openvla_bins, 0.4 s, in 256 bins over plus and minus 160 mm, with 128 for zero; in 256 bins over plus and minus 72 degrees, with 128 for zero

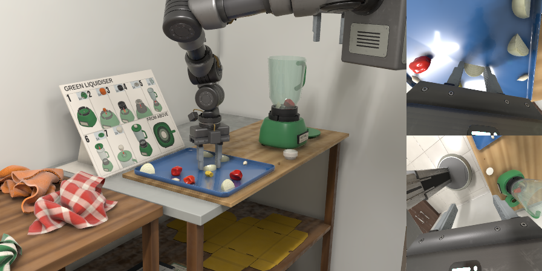R 369 -284 1537, -1 96 27, -64 -21 74, 82. L 18 88 1584, -1 96 26, 92 -10 38, 45. Camera 534, 1 -96 -26

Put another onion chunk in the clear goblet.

128 128 128 128 128 128 191 137 75 123 128 130 128 81
